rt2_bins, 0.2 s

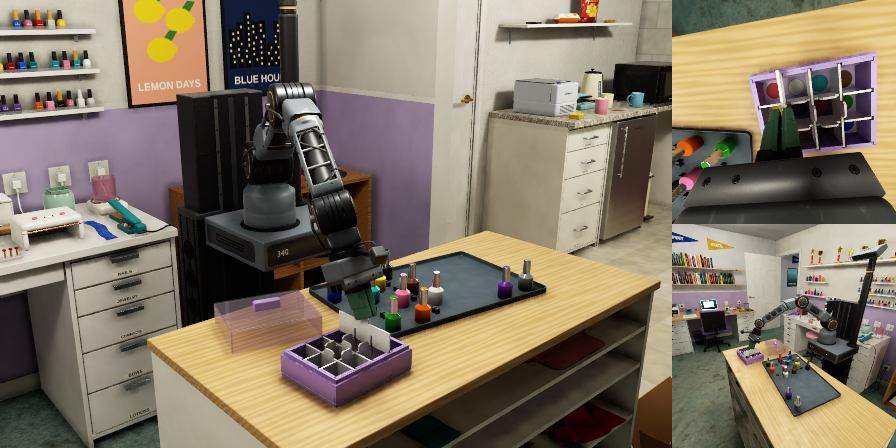R 656 -212 110, 42 2 -91, 4 -100 0, 2. Base. Camera 1461 -971 622, -72 62 -30, 65 76 0

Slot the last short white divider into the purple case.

0 128 128 124 128 127 128 255 128 128 128
